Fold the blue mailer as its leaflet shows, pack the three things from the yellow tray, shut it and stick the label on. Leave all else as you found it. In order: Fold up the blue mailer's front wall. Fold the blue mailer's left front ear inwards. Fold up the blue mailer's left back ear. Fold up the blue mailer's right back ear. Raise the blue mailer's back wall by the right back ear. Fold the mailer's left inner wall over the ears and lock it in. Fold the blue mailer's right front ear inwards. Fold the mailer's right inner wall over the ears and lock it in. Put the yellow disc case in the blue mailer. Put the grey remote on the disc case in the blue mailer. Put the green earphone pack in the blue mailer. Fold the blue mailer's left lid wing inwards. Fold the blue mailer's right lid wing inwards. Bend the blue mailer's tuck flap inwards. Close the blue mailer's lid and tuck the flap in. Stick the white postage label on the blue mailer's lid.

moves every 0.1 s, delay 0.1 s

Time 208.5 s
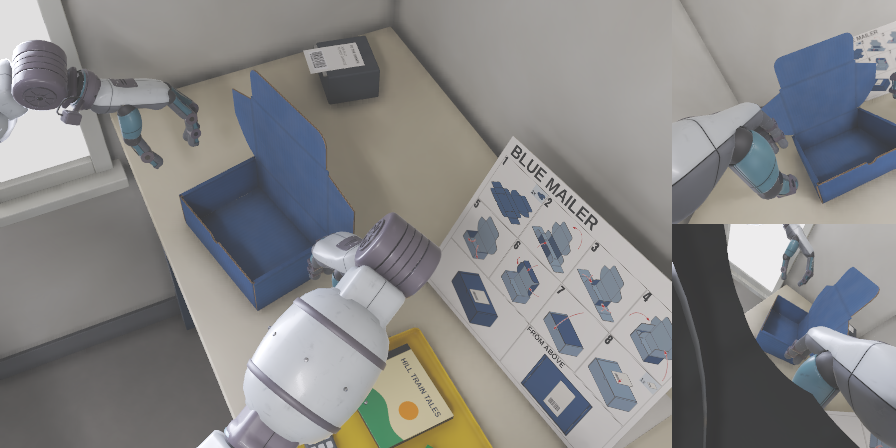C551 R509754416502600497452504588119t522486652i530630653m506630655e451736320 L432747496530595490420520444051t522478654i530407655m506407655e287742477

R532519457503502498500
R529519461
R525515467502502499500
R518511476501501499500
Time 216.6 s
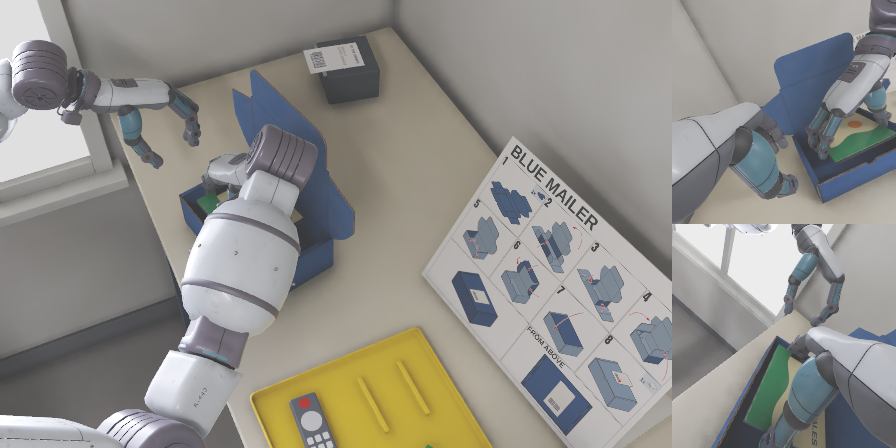C551 R463760468500600500440500580119t521479647i530638649m506637650e445736349 L432747496530595490420520444051t522478654i530407655m506407655e287742477

R501502500
R502503501
R503509501500499500500
R504518502
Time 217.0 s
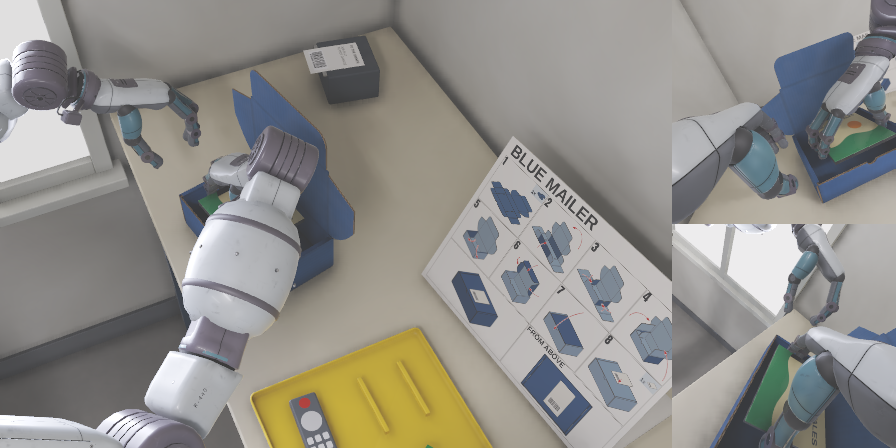C551 R463763469500600500439500579119t521479647i530638649m506637650e445736349 L432747496530595490420520444051t522478654i530407655m506407655e287742477

R504526502t499505501i499489504m500494501
R502532501
R501532500
R500528500
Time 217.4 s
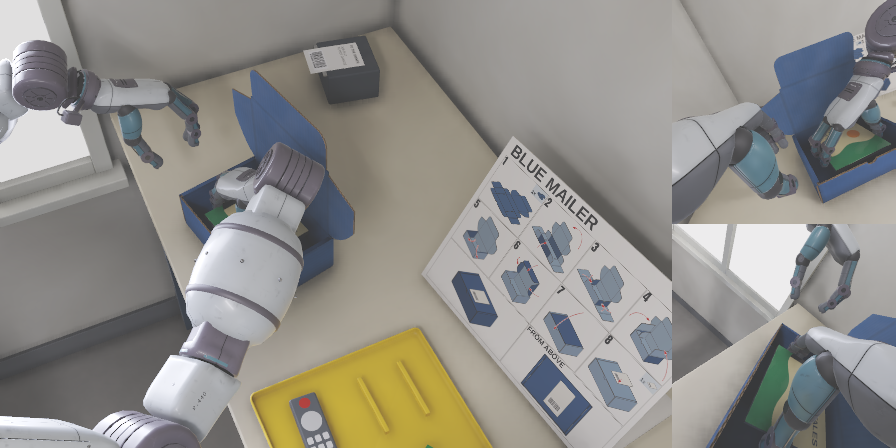C551 R464775469500600500439500579119t521478647i530637649m506637651e443738349 L432747496530595490420520444051t522478654i530407655m506407655e287742477

R500520500
R500512500
R500506500
R500502500
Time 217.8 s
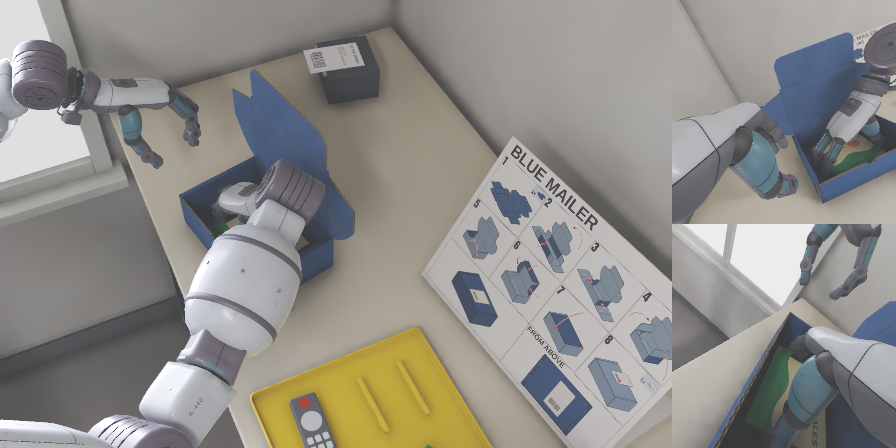C551 R464780469500600500439500579119t521478647i530637649m506636651e442739349 L432747496530595490420520444051t522478654i530407655m506407655e287742477

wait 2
R500500500
R500502500
R500503500
R499503500
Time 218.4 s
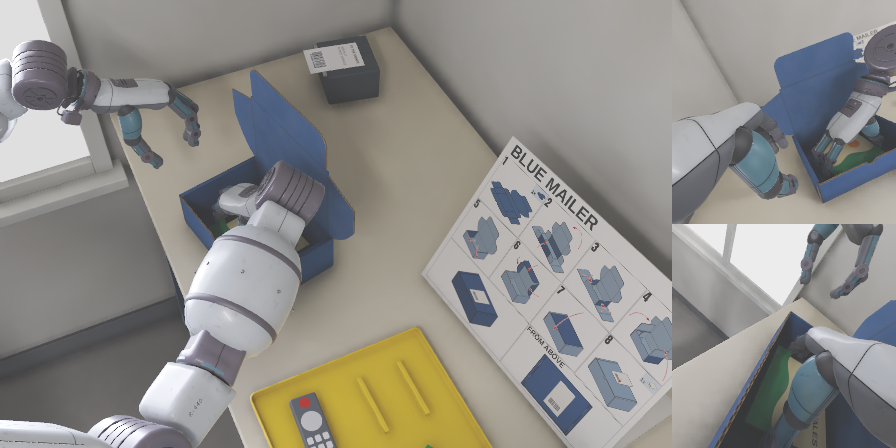C551 R464780469500600500439500579119t521478647i530637649m506636650e441739349 L432747496530595490420520444051t522478654i530407655m506407655e287742477

R500500500
R500499500
hold
hold
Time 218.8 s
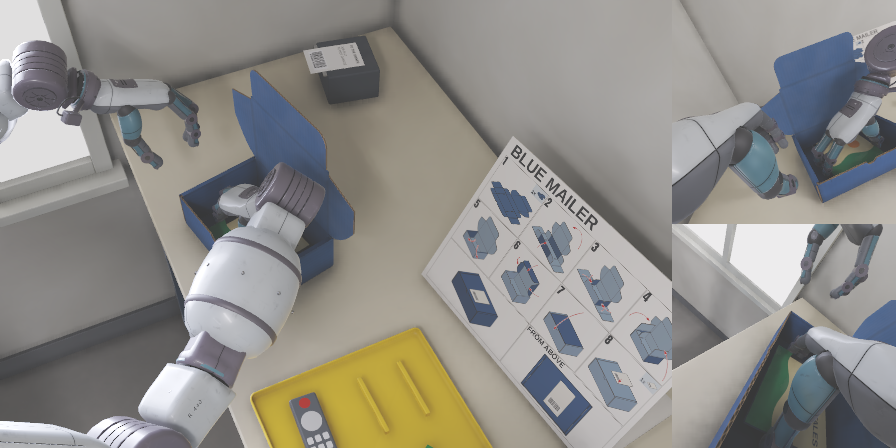C551 R464780469500600500439500579119t521478647i530637649m506636650e441739348 L432747496530595490420520444051t522478654i530407655m506407655e287742477

hold
hold
R500500500t499503501i500495502m500497501
Rt500501500i500499500m500499500
Rt500499500i500501500m500501500
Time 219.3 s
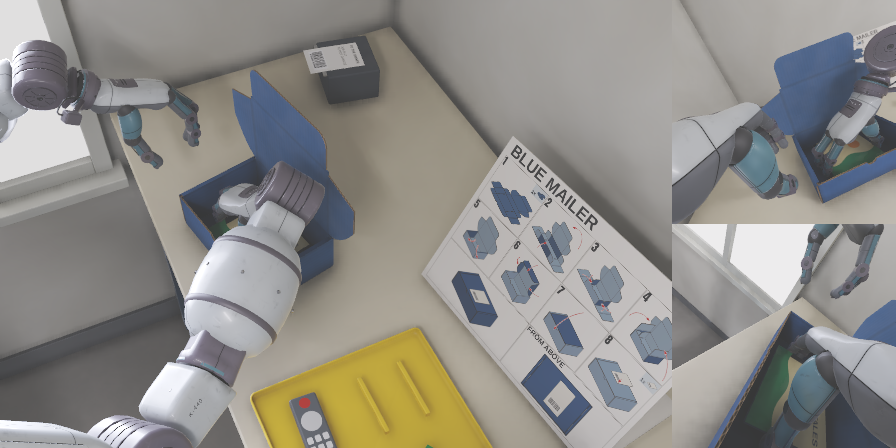C551 R464780469500600500439500579119t521477646i530638649m506637650e441739349 L432747496530595490420520444051t522478654i530407655m506407655e287742477

Rt500499499i500500499m500501499
Rt499499499i500500499m500501499
Rt497499499i500501499m500501499
Rt501496498i500505497m500504497
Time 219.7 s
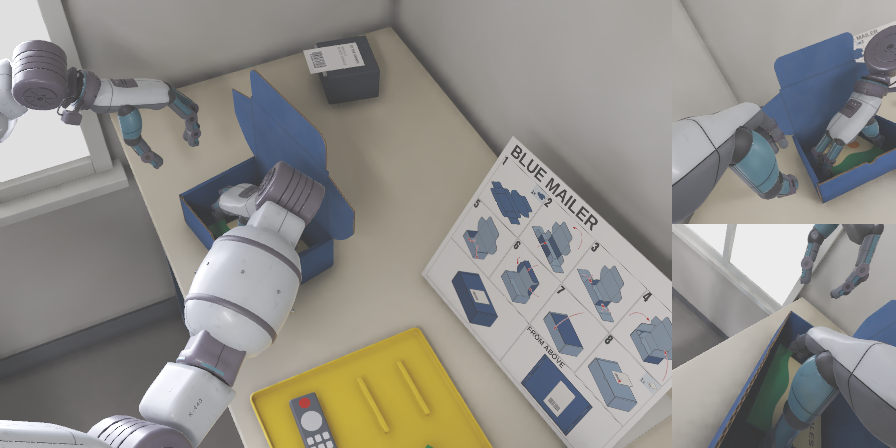C551 R464780469500600500439500579119t520476645i530639648m506638649e441739349 L432747496530595490420520444051t522478654i530407655m506407655e287742477

Rt504495497
Rt500497498i500504497m500505497
Rt499499499
hold
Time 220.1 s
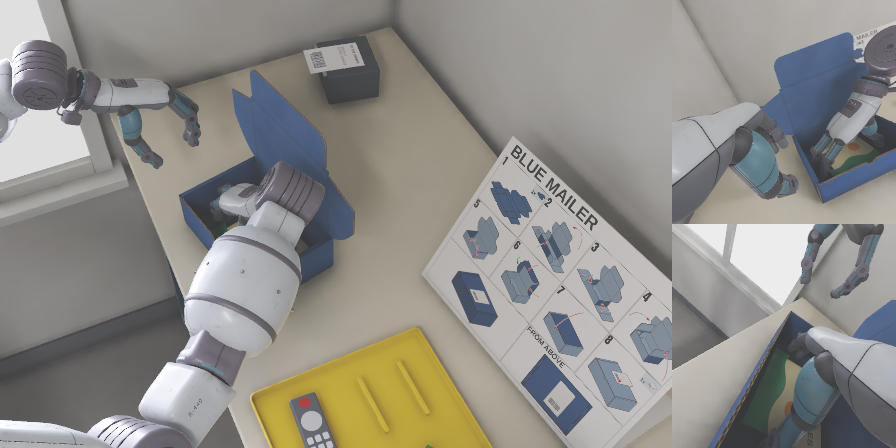C551 R464780469500600500439500579119t521472643i530644644m506644646e441739349 L432747496530595490420520444051t522478654i530407655m506407655e287742477

R500498500
R500495500
R500490500
R499482499
R499472499
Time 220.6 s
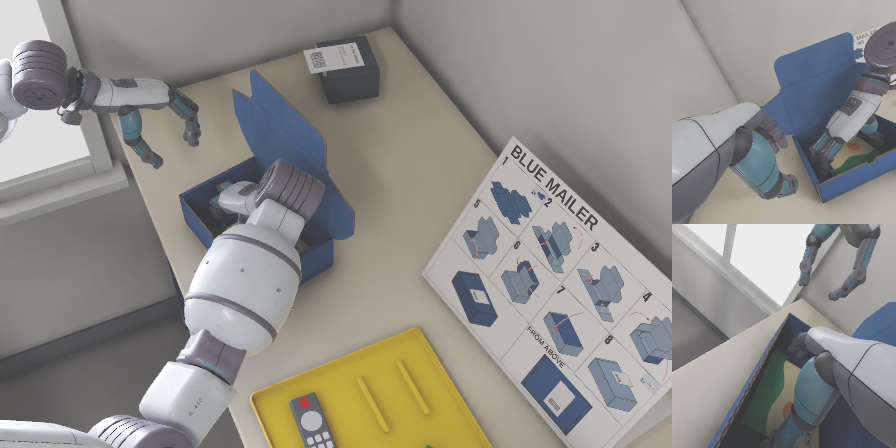C551 R464778469500600500439500579119t521472643i530644644m506644646e442738348 L432747496530595490420520444051t522478654i530407655m506407655e287742477

R498465498
R497463498
R497467497
R498474498
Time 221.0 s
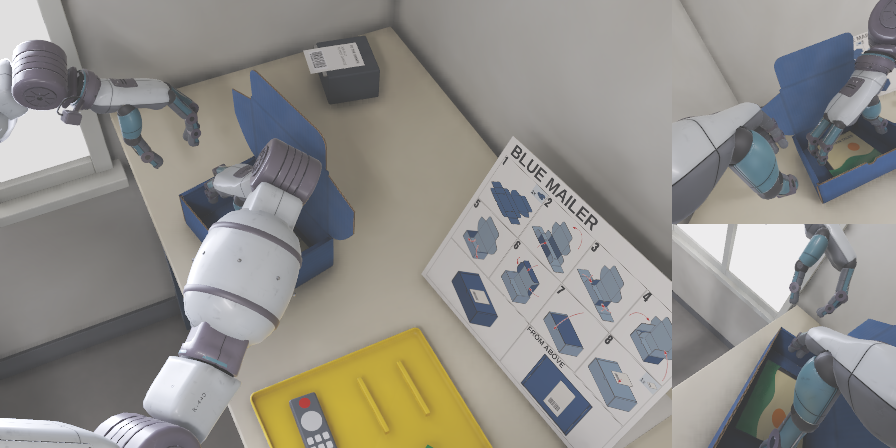C551 R463762468500600500439500579119t521472643i530644644m506644646e445736348 L432747496530595490420520444051t522478654i530407655m506407655e287742477

R499484499
hold
hold
R500500500
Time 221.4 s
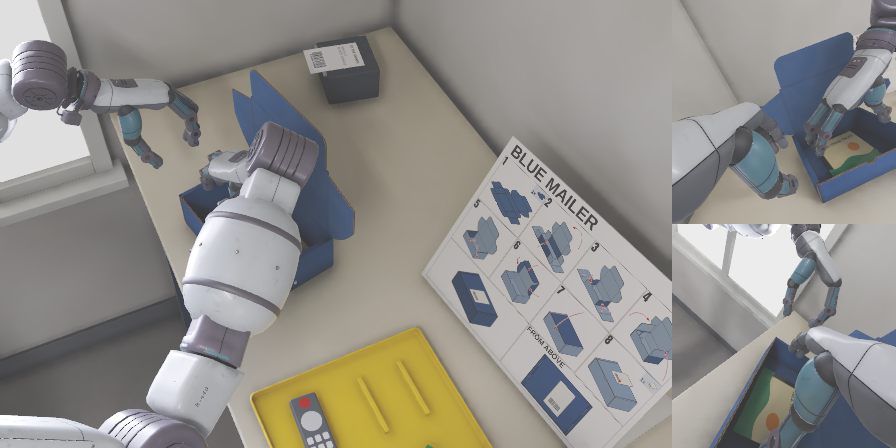C551 R463758468500600500439500579119t521472643i530644644m506644646e446735349 L432747496530595490420520444051t522478654i530407655m506407655e287742477

hold
hold
hold
R501499496500502500500t501503502i500497502m500497502
R503498492500505500500t501506504i500494504m500494504
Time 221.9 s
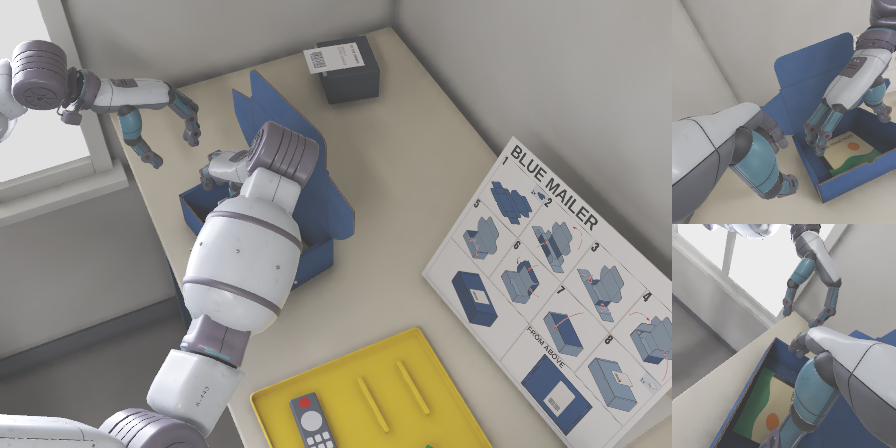C551 R463758468500600500439500580119t521472643i530644645m506644646e446735348 L432747496530595490420520444051t522478654i530407655m506407655e287742477

R506496484500509500500t500510506i500491506m500490506
R508494478500513500500t500510506i500489507m500489507
R510492472500516499500i500489506m500489504
R512491469500519499500t500505503i500488505m500489503
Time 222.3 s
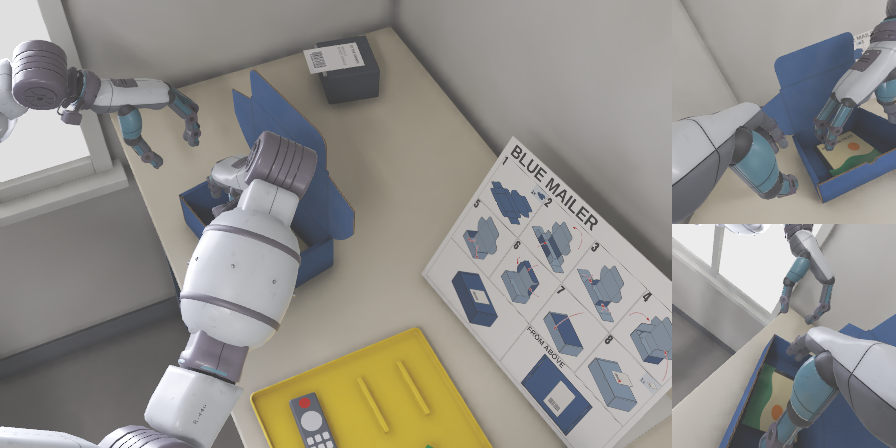C551 R465756461500600500451500587119t521482650i530634651m506633653e446738338 L432747496530595490420520444051t522478654i530407655m506407655e287742477

R513492467500520500500t500506503i500488503m500489501
R513493466500520500500t500508503i500491501m500490501
R513496466499520499500t500510502i500491500m500489500
R512499466499520499500t500510501i500492499m500489500
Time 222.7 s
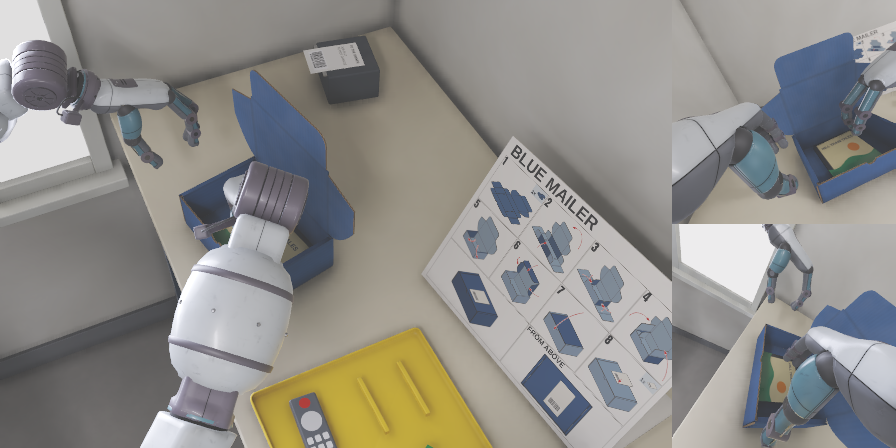C551 R470753448501600500477500597110t521490653i530620655m506620655e444742324 L432747496530595490420520444051t522478654i530407655m506407655e287742477

R512502466499520499500t500511500i500490500m500489500e487511469
R513505466499520499500t500510500i500490500m500489500
R512506467500520499500t500510500i500489500m500489500
R513506466500520499500t500510500i500490500m500495500
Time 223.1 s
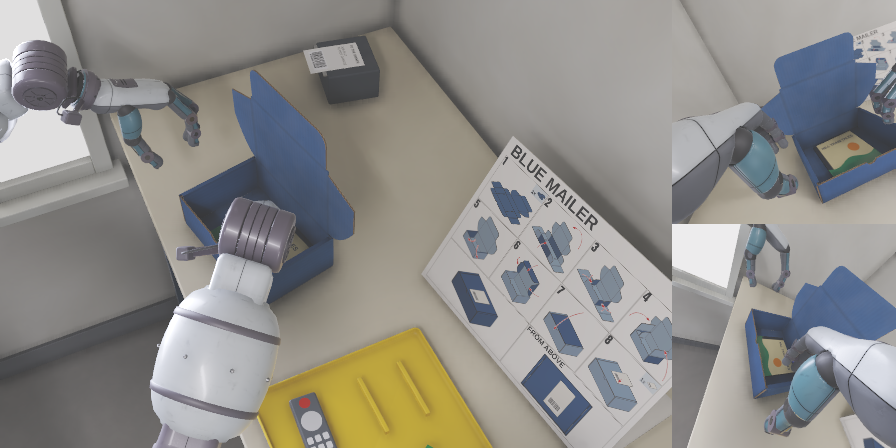C551 R476754434502600499506501600083t521503654i530608655m506606655e438746311 L432747496530595490420520444051t522478654i530407655m506407655e287742477

R513506466499520499500t500510500i500497500m500495500
R513506466499520499500t500510500i500496500
R512506467499520499500t500501500i500497500
R512506467499520499500t501509499i500489499m500494499
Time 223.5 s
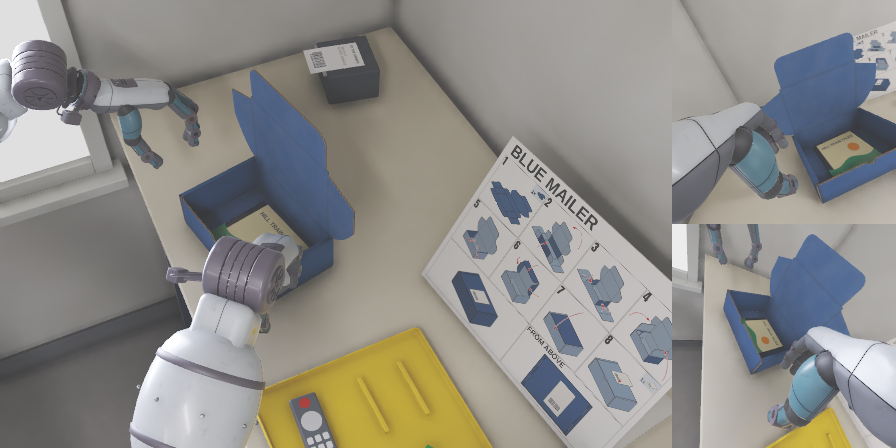C551 R481757418502600498537501593064t521515654i530599655m506599655e432749299 L432747496530595490420520444051t522478654i530407655m506407655e287742477

R513505467499520499500t500500499i500499500m500499500
R513506466499520499500t500501500i500500499
R512506466500520499500t499499500i500504500
R512507466499520499500i500502500m500501500
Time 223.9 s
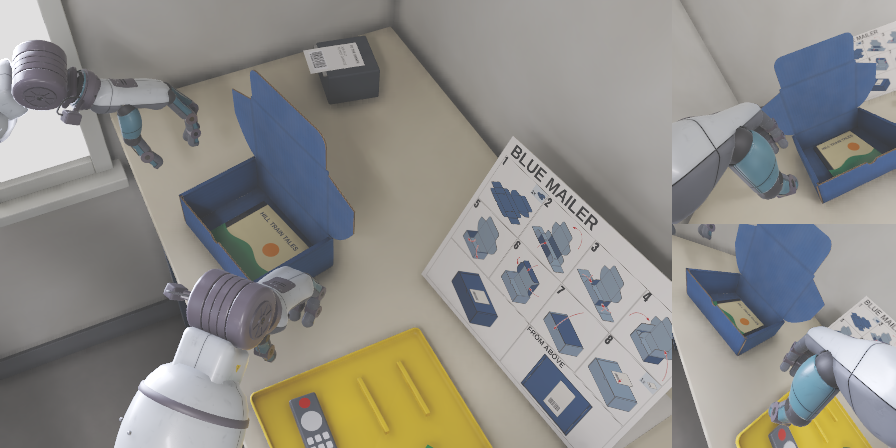C551 R486759406502600497559501581060t522516653i530597654m506598655e424752291 L432747496530595490420520444051t522478654i530407655m506407655e287742477

R512506467499520499500
R513506467499520499500t500501500
R513506467499520499500
R512506467499520499500
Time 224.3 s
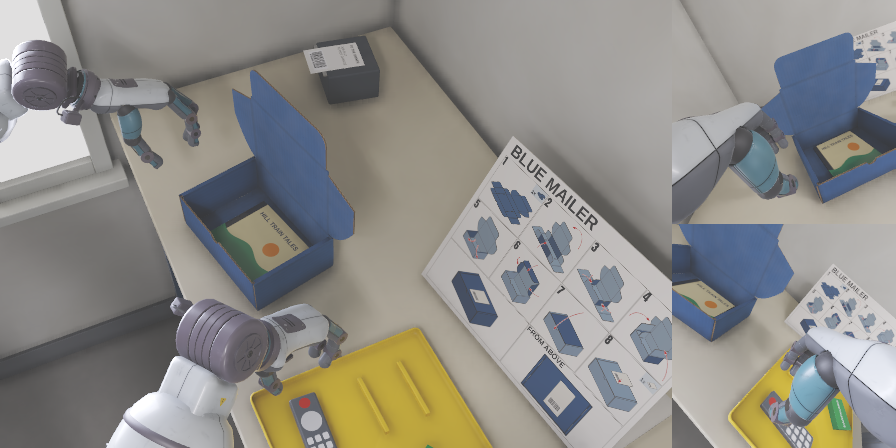C551 R491761393502600497579500561060t521517653i530598654m506598655e417754286 L432747496530595490420520444051t522478654i530407655m506407655e287742477

R511506471499518500500
R509505476499515500500
R507503482499511499500
R504502489499507499500
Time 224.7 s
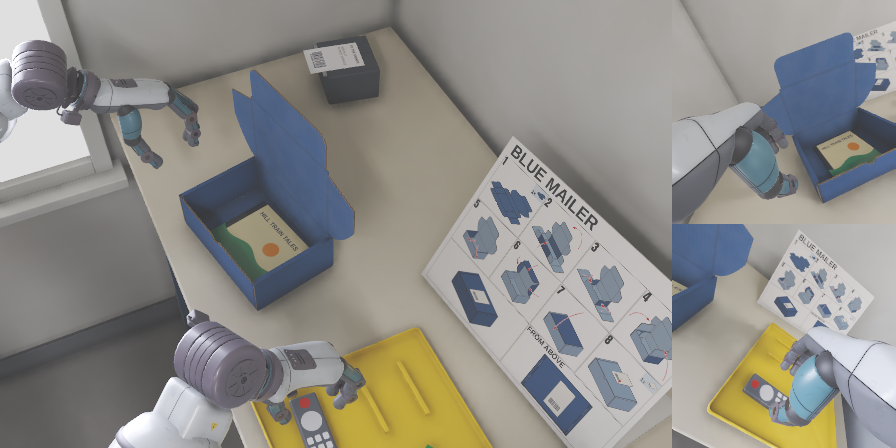C551 R495763381501600496591501540060t521518653i530598654m506598655e412755284 L432747496530595490420520444051t522478654i530407655m506407655e287742477

R502501495499504500500
hold
hold
R500500500
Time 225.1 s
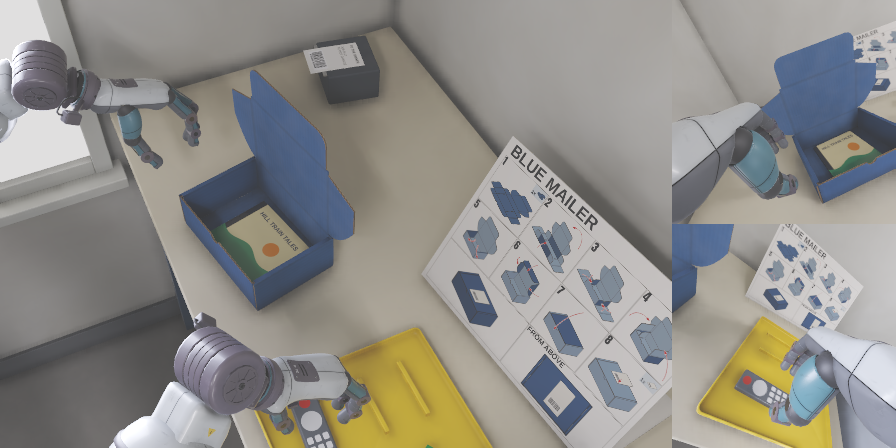C551 R496763379501600495593501536060t521518653i530598654m506598655e412756284 L432747496530595490420520444051t522478654i530407655m506407655e287742477

hold
hold
R500504500
R500509501
R499515502
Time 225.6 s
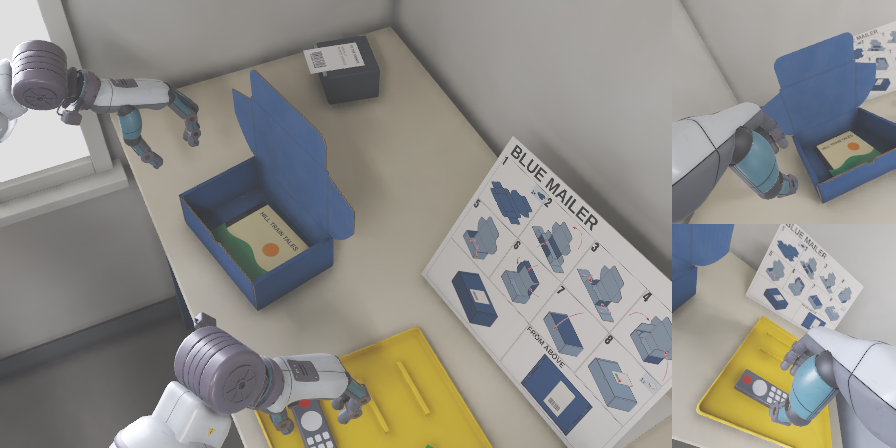C551 R496765379501600495593501536060t521518653i530598654m506598655e411756284 L432747496530595490420520444051t522478654i530407655m506407655e287742477

R499519502
R499523502
R499524501
R500521501
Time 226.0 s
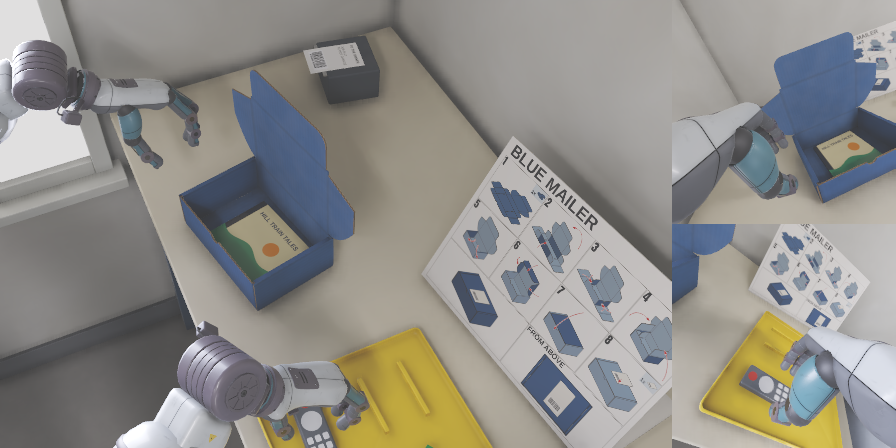C551 R496773380501600495593501536060t521518653i530598654m506598655e407757284 L432747496530595490420520444051t522478654i530407655m506407655e287742477

R500518500
R500512500
R500508500
hold
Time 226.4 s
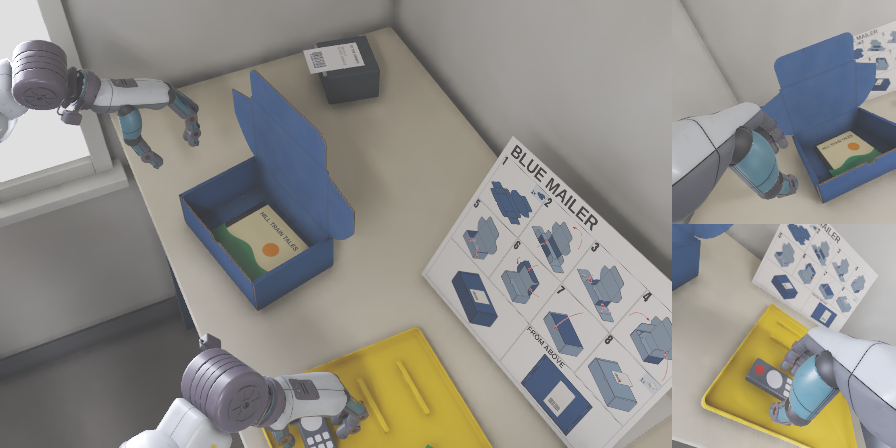C551 R496779380501600495593501536060t521518653i530598654m506598655e405758283 L432747496530595490420520444051t522478654i530407655m506407655e287742477

hold
hold
Rt500504500i500497500m500496500
Rt500505500i500495500m500495500
Rt500505500m500495500
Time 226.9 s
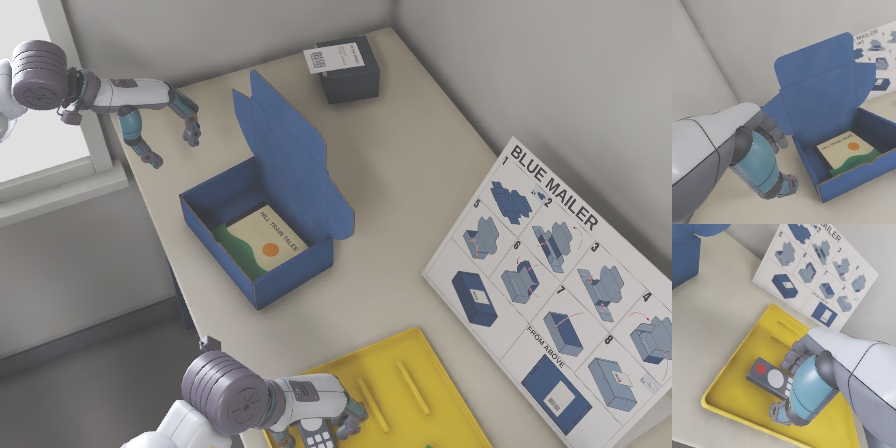C551 R496779380501600495593500536055t521520653i530596655m506595655e405758283 L432747496530595490420520444051t522478654i530407655m506407655e287742477

Rt500504500i500495500m500495500
Rt500504500i500495500m500495500
Ri500495500m500495500
Rt500504500i500495500m500495500
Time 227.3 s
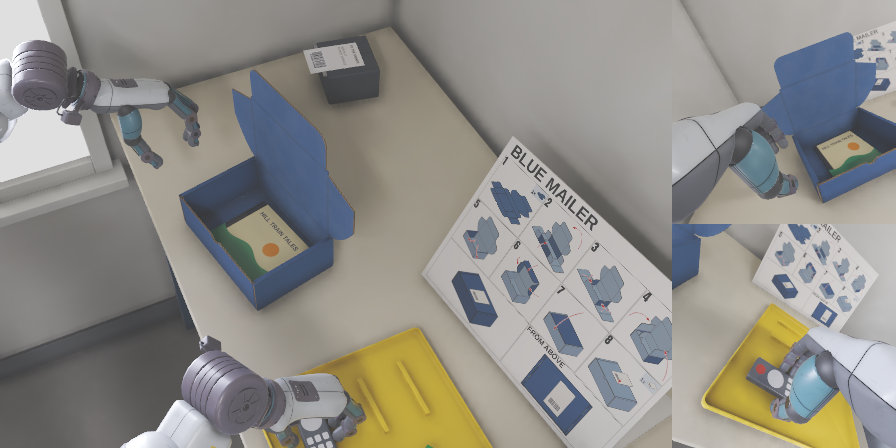C551 R496779380502600495593500536045t521525653i530591655m506589655e405758283 L432747496530595490420520444051t522478654i530407655m506407655e287742477

Rt500504500i500495500m500495500
Rt500499500i500495500m500499500
Ri500495500
Rt500504499i500499499m500498499
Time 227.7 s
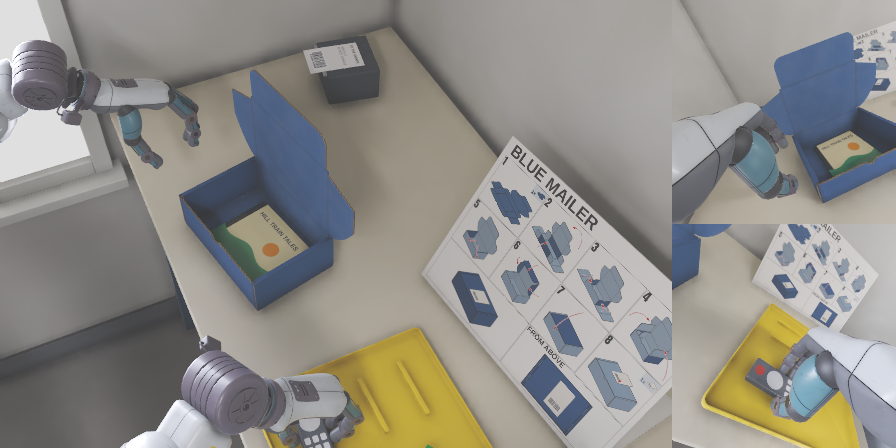C551 R496779380502600495593500536042t521525653i529587655m506587655e405758283 L432747496530595490420520444051t522478654i530407655m506407655e287742477

Rt501510499i500497499m500496499
Rt501515498i500495499m500495499
Rt501513498i500494499
Ri500493499m500494499
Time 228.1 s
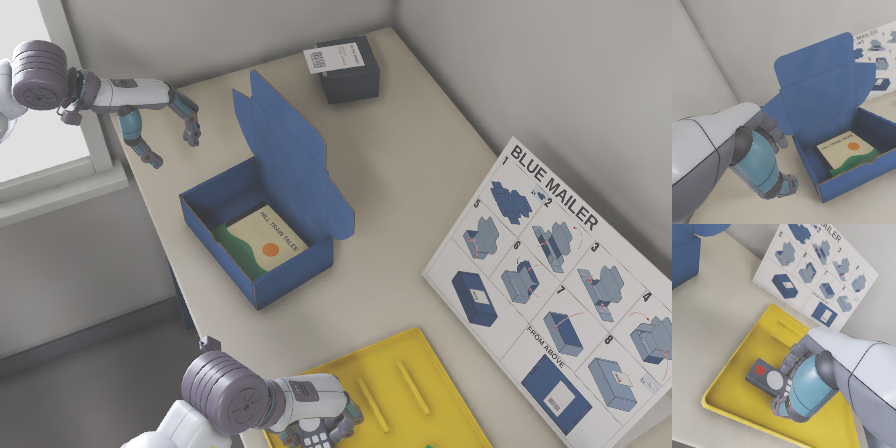C551 R496779380501600495593500536039t522527653i530587654m506586655e405758283 L432747496530595490420520444051t522478654i530407655m506407655e287742477

Rm500494498
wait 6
R500500500
R500497500
R499493501
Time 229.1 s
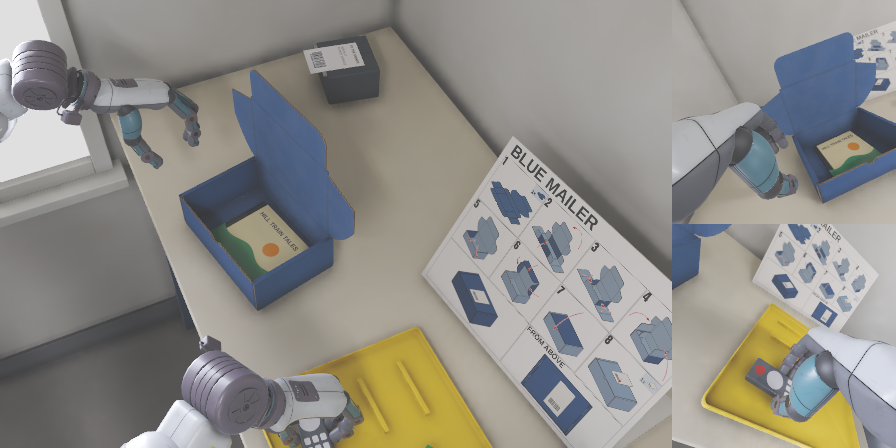C551 R496779380501600495593500536039t522527653i529587655m506586655e405758283 L432747496530595490420520444051t522478654i530407655m506407655e287742477

R499486502500499500500
R498482506500496500500
R496480513500493500500
R492482522500488500500
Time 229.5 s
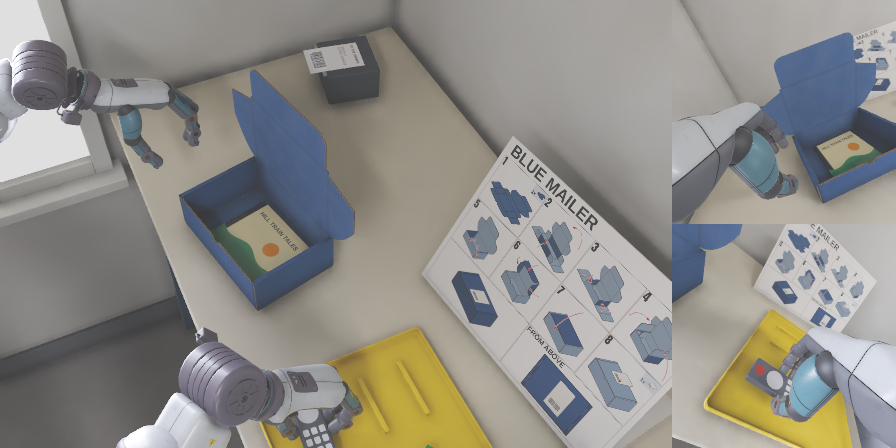C551 R494772384502600495591500542039t522527653i529587655m506586655e408757284 L432747496530595490420520444051t522478654i530407655m506407655e287742477

R490483530500484500500
R488485535500481500500
R487486537500480500500
R486487538500479501500
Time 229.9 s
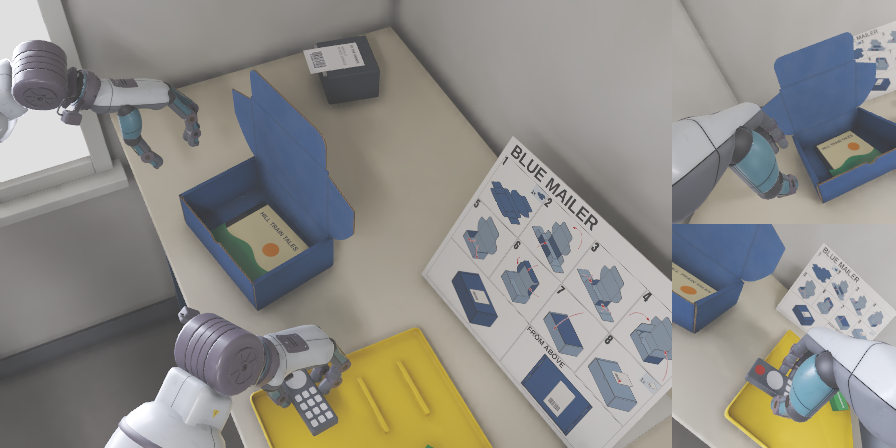C551 R490766396504600495579500562039t522527653i530587655m506586655e416755288 L432747496530595490420520444051t522478654i530407655m506407655e287742477

R487486538501479501500t499512498
R487486538501479501500
R487487538501479500500
R487486539501479500500
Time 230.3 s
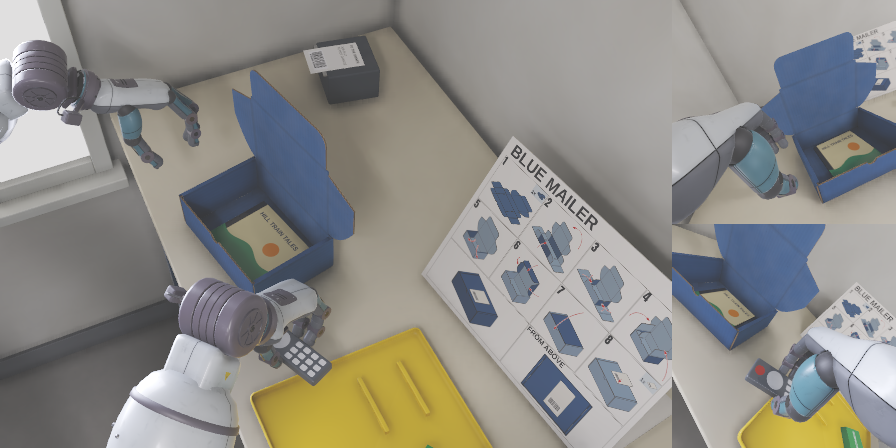C551 R485761411505600496557501582039t521527653i530587655m506586655e426752295 L432747496530595490420520444051t522478654i530407655m506407655e287742477

R487486539501479501500
R486486538501479501500
R486487538501479501500
R486486539501479500500
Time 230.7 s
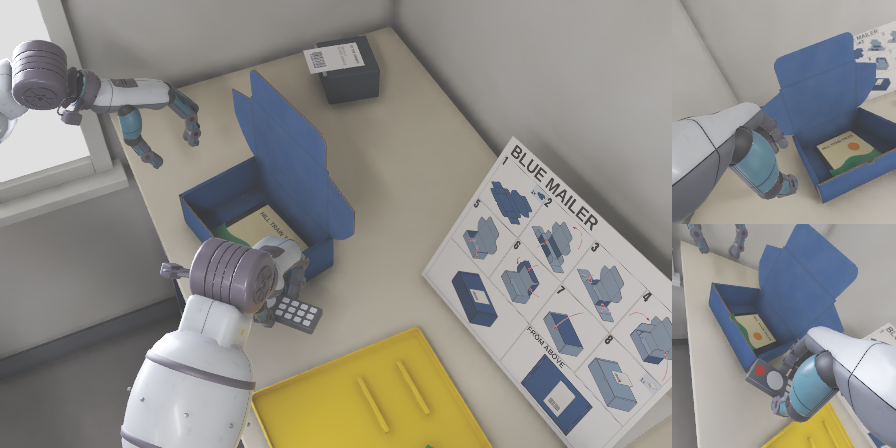C551 R479755426505600498531501595039t521527653i530587655m506586655e435748305 L432747496530595490420520444051t522478654i530407655m506407655e287742477

R487486539501479500500
R487486538500479501500e516490535
R487487538500479501500
R487487539501479501500
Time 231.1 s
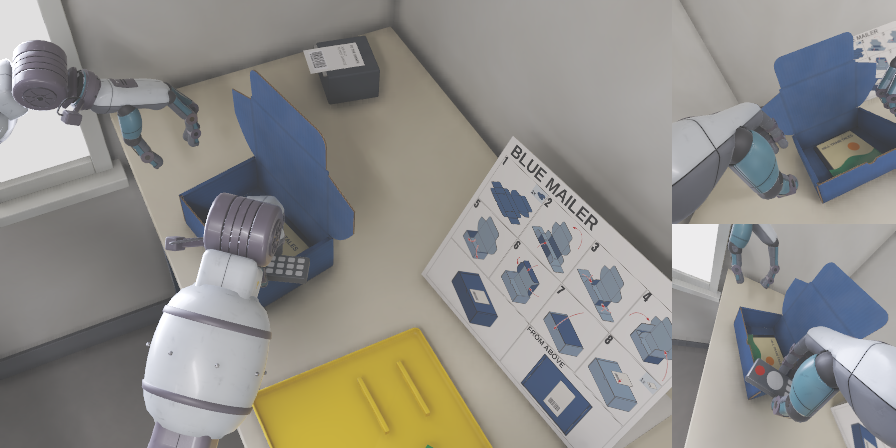C551 R474750442505600499502501600039t521527653i530587655m506586655e442743319 L432747496530595491420520444051t522478654i530407655m506407655e287742477

R487491538501480500500
R486497538501480500500
R486504538500479500500
R487510538500479501500
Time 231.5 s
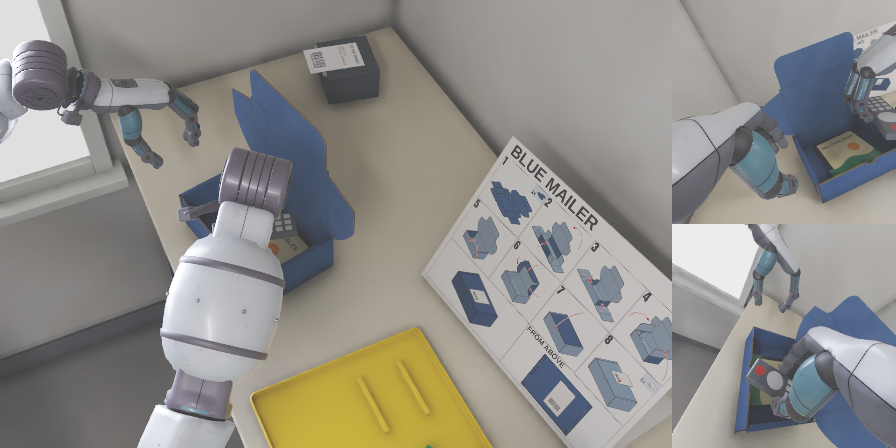C551 R469748458506600501473501596039t521527653i530587655m506586655e447738334 L432747496530595491420520444051t522478654i530407655m506407655e287742477

R487514538500479501500
R487516536501480500500
R488515533501482500500
R490512527501486500500
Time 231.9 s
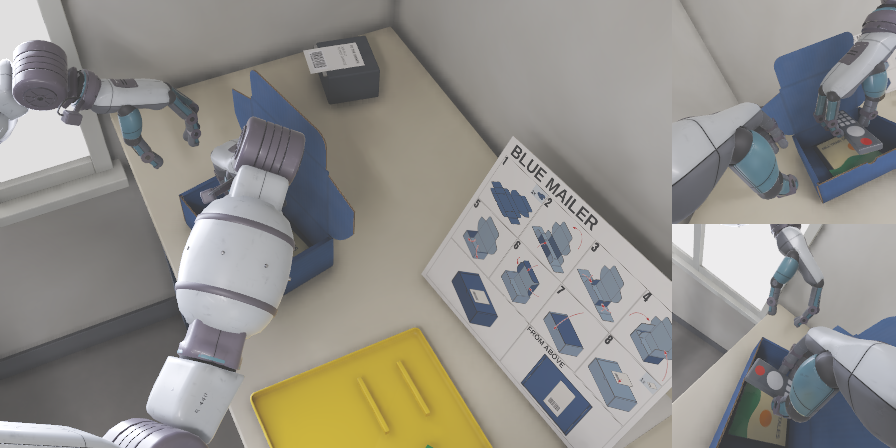C551 R464754472504600502447500585039t521527653i530587655m506586655e448734349 L432747496530595490420520444051t522478654i530407655m506407655e287742477

R493508520500490500500
R496505511500494500500
hold
R500501500
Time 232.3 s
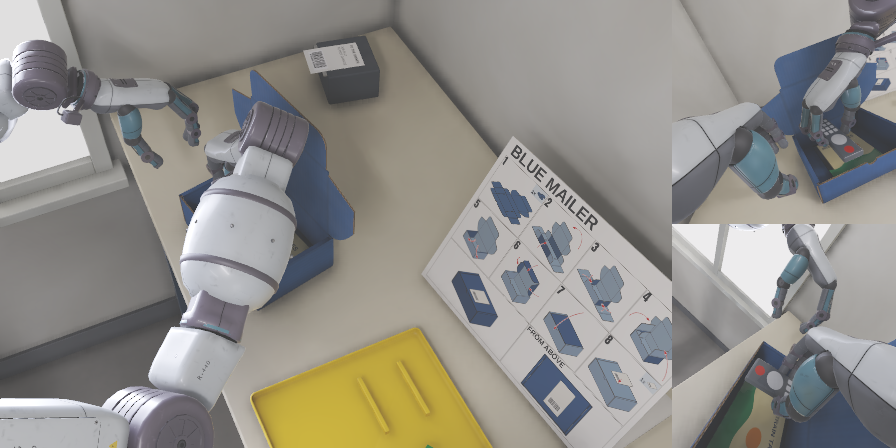C551 R461757478504600502439500579039t521527653i530587655m506586655e447731355 L432747496530595490420520444051t522478654i530407655m506407655e287742477

R500499500501500500500
R500499500
hold
R501500500
R502503501
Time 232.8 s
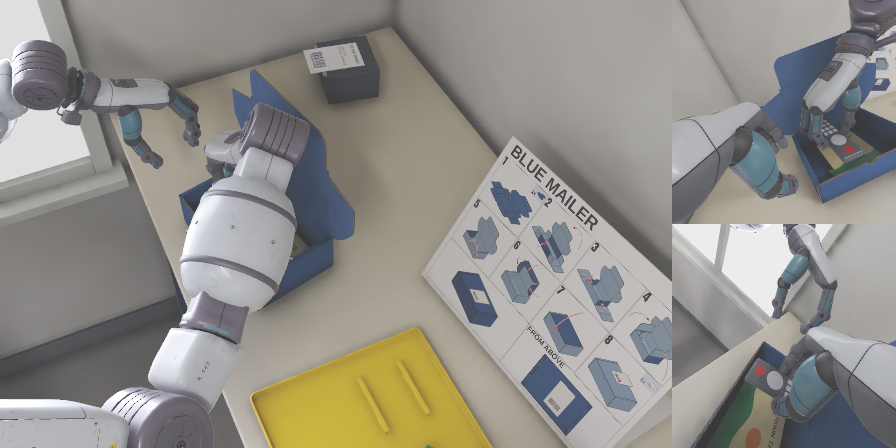C551 R462757478504600503439500579039t521527653i530587655m506586655e447731355 L432747496530595490420520444051t522478654i530407655m506407655e287742477

R503506502500501500500
R503514503
R503522503500502499500
R502530502
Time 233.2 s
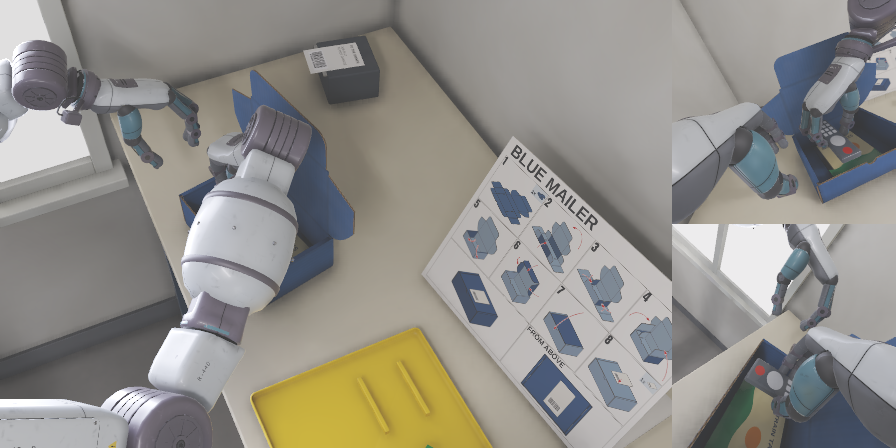C551 R463762479504600503440500580039t521527653i530587655m506586655e446732355 L432747496530595490420520444051t522478654i530407655m506407655e287742477

R501532501
R500528501
R500522500
R500514500
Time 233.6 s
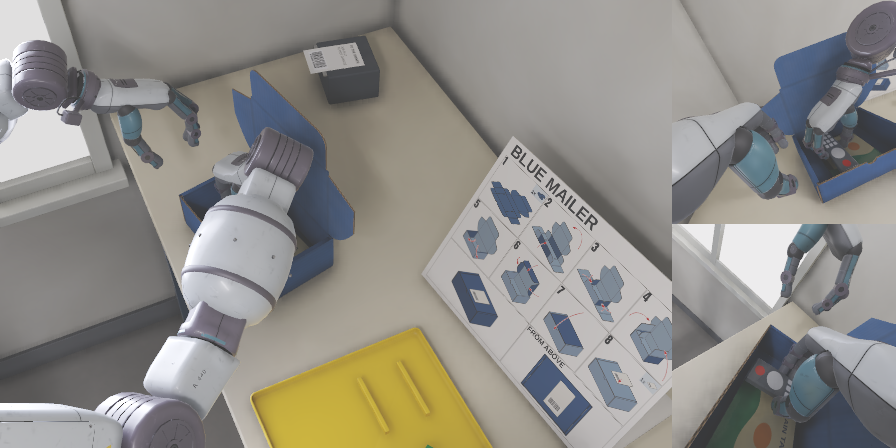C551 R463774480504600503440500580039t521527653i530587655m506586655e443735355 L432747496530595490420520444051t522478654i530407655m506407655e287742477

R500509500
hold
hold
hold
